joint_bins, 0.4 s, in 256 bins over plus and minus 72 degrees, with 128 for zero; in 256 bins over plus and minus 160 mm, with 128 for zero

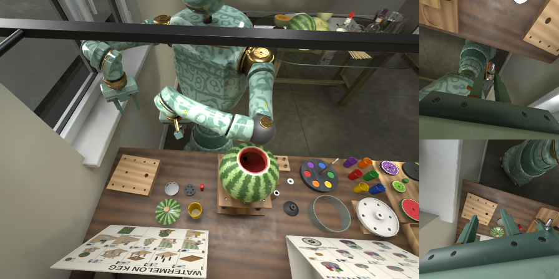R joints 98 25 -73 97 -139 138 141, 461 -96 341, 1 -1 -100, -86 50 -2, 50. L joints 91 32 -77 109 145 -117 -29, 379 83 275, -26 -16 -95, 54 -84 -1, 22. Torso joints 360. Base. Camera 715 442 877, -47 -30 -83, -55 83 1

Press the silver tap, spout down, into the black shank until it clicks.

128 128 128 128 128 128 128 116 128 128 128 128 128 128 128 23 128 97 113 149
